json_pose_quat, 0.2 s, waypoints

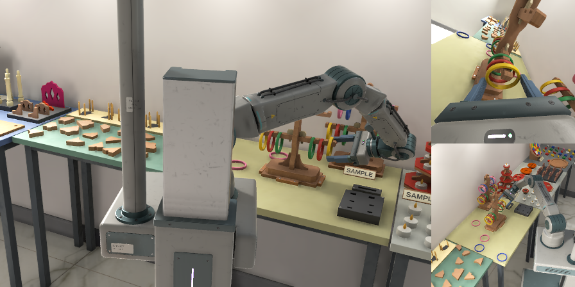R 472 -388 127, 46 84 -29, 82 -28 50, 76. Base. Camera -1018 -86 692, 93 6 -36, 8 -100 4
{"arm": {"position": [0.472, -0.388, 0.127], "rotation": [0.155, -0.555, -0.580, -0.576], "gripper": 0.076}, "base": [0.000, 0.000, 0.000]}

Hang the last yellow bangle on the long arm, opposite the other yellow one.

{"arm": {"position": [0.472, -0.387, 0.117], "gripper": 0.072}}
